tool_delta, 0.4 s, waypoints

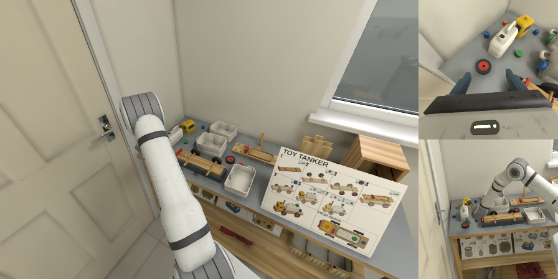R -282 681 771, 1 67 74, 96 -21 17, 80. Base. Head -51 39. Camera 1534, 0 63 78, 100 0 0

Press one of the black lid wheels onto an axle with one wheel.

R514490537503504528500 B500500500 E499500
